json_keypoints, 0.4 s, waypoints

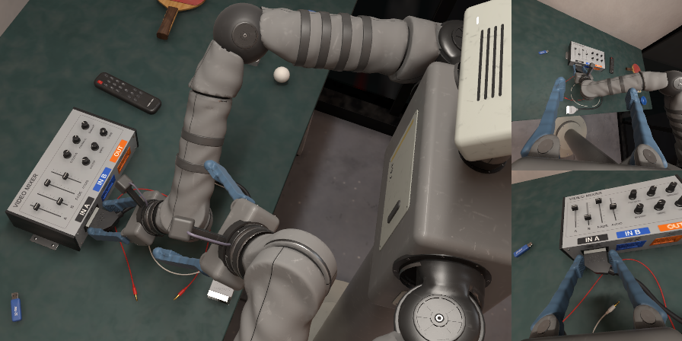R 618 40 47, 74 -10 -67, -14 -99 0, 49. L 399 159 434, 57 -49 -66, -29 -87 39, 124. Camera 295 514 1201, 3 -50 -86, -97 -21 8
{"right": {"points": [529.6, 52.0, 127.0, 623.0, 73.8, 46.9, 613.6, 5.3, 47.1]}, "left": {"points": [330.3, 217.7, 512.5, 378.1, 96.3, 461.9, 420.2, 221.9, 405.3]}}

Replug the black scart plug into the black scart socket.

{"right": {"points": [535.8, 51.8, 126.5, 631.4, 87.1, 46.9, 618.4, -8.3, 47.2]}, "left": {"points": [330.9, 217.8, 512.3, 378.6, 96.4, 461.6, 420.7, 222.0, 405.1]}}
